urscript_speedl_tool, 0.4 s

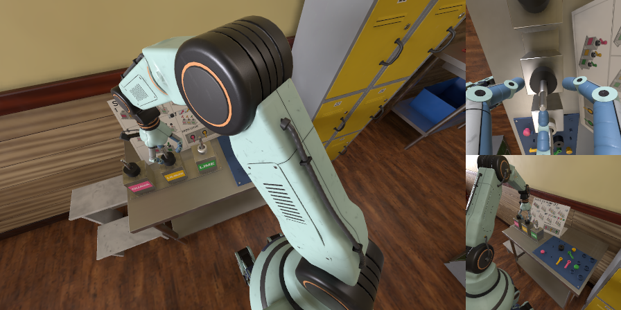R -244 539 367, 0 100 0, 26 0 97, 64, tips 0 -40 146, 34 20 147, -34 20 147. Base. Head -21 57. Camera 703, 0 84 55, 100 0 0

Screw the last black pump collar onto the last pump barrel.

speedl(in_tool([-0.118, 0.102, -0.113, -0.01, -0.01, -0.78]), a=5)
rq_move(140)
set_thumb([0.000, 0.000, 0.000])
set_index([0.000, 0.000, 0.000])
set_middle([0.000, 0.000, 0.000])
set_base([0.000, 0.000, 0.000])
set_head([0.00, 0.00])
